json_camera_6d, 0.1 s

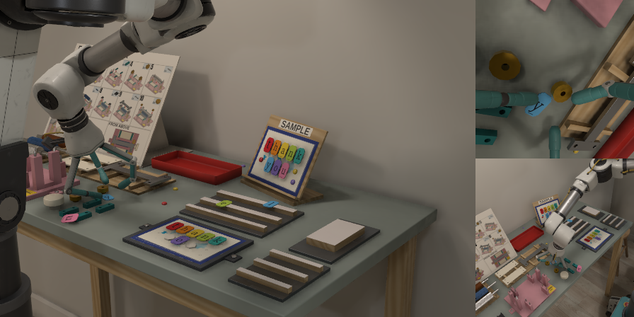R -280 85 1479, 27 77 58, 57 -61 54, 46, tips 0 -29 167, 26 15 168, -26 15 168. Base. Camera 510, 0 -96 -29
{"arm": {"position": [-0.280, 0.085, 1.479], "rotation": [-0.773, -0.187, 0.606, 0.573, -0.614, 0.542], "gripper": 0.046, "thumb": [0.000, -0.029, 0.167], "index": [0.026, 0.015, 0.168], "middle": [-0.026, 0.015, 0.168]}, "base": [0.000, 0.000, 0.000]}

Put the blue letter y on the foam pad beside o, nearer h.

{"arm": {"position": [-0.269, 0.084, 1.483], "rotation": [-0.773, -0.186, 0.606, 0.573, -0.615, 0.542], "gripper": 0.047, "thumb": [0.000, -0.029, 0.168], "index": [0.025, 0.014, 0.167], "middle": [-0.025, 0.014, 0.167]}, "base": [0.000, 0.000, 0.000]}
